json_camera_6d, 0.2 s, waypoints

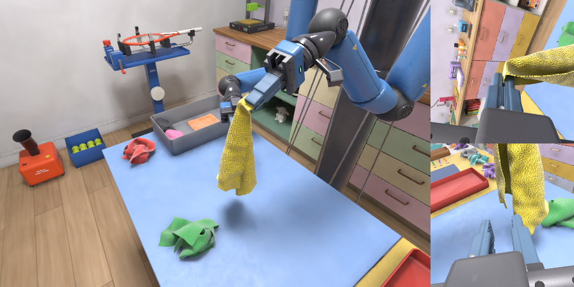R 77 -26 693, 13 79 -60, -99 10 -8, 25. L 78 -85 470, -70 70 -10, 35 47 81, 2. Base. Camera 607, -3 -79 -62
{"right": {"position": [0.077, -0.026, 0.693], "rotation": [-0.001, -0.610, -0.793, -0.991, 0.104, -0.079], "gripper": 0.025}, "left": {"position": [0.078, -0.085, 0.470], "rotation": [-0.615, -0.534, 0.581, 0.355, 0.470, 0.808], "gripper": 0.002}, "base": [0.000, 0.000, 0.000]}

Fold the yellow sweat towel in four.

{"right": {"position": [0.075, -0.014, 0.677], "rotation": [0.007, -0.630, -0.777, -0.987, 0.122, -0.109], "gripper": 0.022}, "left": {"position": [0.077, -0.085, 0.470], "rotation": [-0.615, -0.534, 0.580, 0.354, 0.471, 0.808], "gripper": 0.000}, "base": [0.000, 0.000, 0.000]}
